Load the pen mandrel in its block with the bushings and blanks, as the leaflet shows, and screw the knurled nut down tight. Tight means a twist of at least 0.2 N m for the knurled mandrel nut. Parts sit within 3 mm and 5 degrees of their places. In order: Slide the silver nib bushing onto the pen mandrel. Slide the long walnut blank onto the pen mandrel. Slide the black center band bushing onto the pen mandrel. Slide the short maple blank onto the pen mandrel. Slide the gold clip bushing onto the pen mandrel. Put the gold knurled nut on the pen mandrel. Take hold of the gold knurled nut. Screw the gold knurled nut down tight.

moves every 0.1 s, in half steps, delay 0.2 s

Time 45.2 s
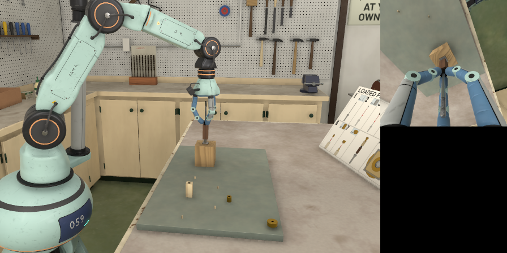C515 R512573540499600498463502593010t500487646i511506646m489507646e437485508

Rt500502499i497498499m503499499
Rt500501500i499500500m501500500
Rt500498500i502501500m498501500
Rt500496500i503502500m496502500
Rt500489500i510506500m490505500
Rt500489500i510506500m491505500
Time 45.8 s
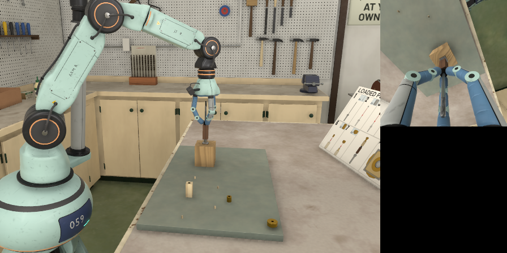C515 R512573540499600498463502593013t500486647i512507647m488507646e437485508

hold
Rt500497500i503502500
hold
hold
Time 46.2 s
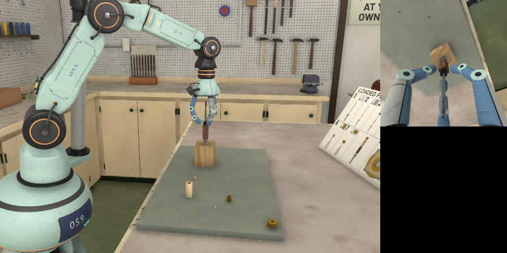C515 R512573540499600498463502593035t500474646i522513647m479512646e437485508

R500486500
R500460500
R500434500
R499416498
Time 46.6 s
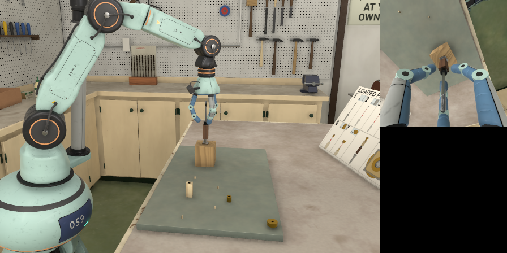C515 R512570540499600498463502593036t500474646i522513647m478513646e437485508

R498408494
R497400487500502500500
R493430465500506500500
R485486433501512502500
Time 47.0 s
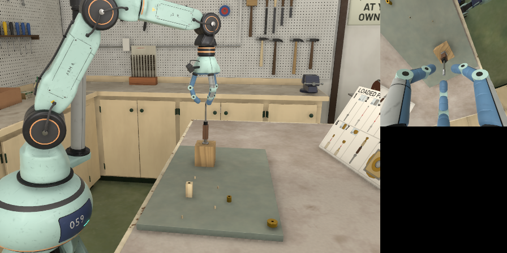C515 R512548538500600498463502593036t500474646i522513647m478513646e432482506

R481530411501518502500
R481552408500520500500
R481560411499520498500
R481562411499518498500
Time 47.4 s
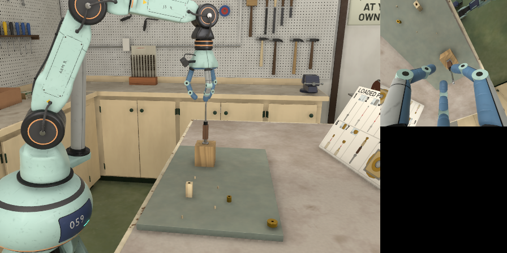C515 R508552521499600499475500597036t500474646i522513647m478513646e426479499

R481560411500518500500
R481560411498518501500
R480560414498518501500
R482560415499518498500
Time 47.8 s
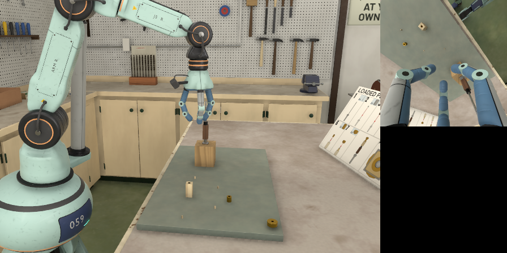C515 R504566501499600500489500599036t500474646i522513647m478513646e422477494

R480560414499518498500
R480558414500520500500
R485556426500520500500
R489558440499518498500
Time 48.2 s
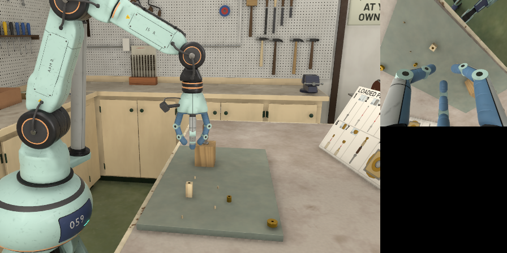C515 R499579482499600500503500600036t500474646i522513647m478513646e422477489

R490554462499514498500
R495546481498508501500
R499532496
R500516500
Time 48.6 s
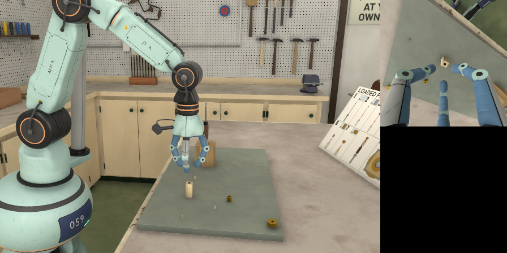C515 R497591473499600501514499599036t500474646i522513647m478513646e427480486

R500506500499500498500
hold
hold
hold
